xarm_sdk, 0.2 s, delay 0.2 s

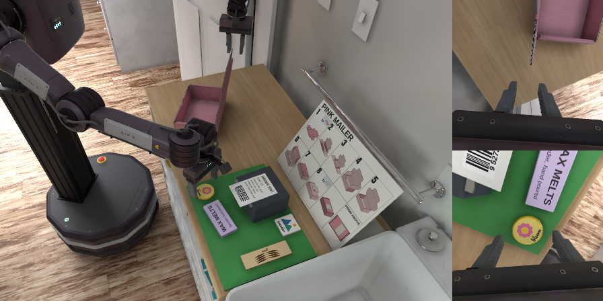R 625 -287 51, 0 0 -100, -46 -89 0, 79. L 618 234 178, -1 -5 -100, -100 -3 2, 34. Base. Camera 810 -889 885, -13 66 -74, 98 20 0
right.set_servo_cartesian([624.5, -286.7, 51.4, 179.9, -0.1, -27.5])
right.set_gripper_position(610)
left.set_servo_cartesian([618.3, 234.4, 178.1, 179.0, -3.0, -88.1])
left.set_gripper_position(264)
base.move(0.0, 0.0, 0.0)

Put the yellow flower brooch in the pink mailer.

right.set_servo_cartesian([626.2, -288.1, 32.0, 180.0, 0.0, -27.4])
left.set_servo_cartesian([618.2, 234.7, 177.8, 179.0, -3.0, -88.1])
base.move(-0.1, -0.1, 0.0)
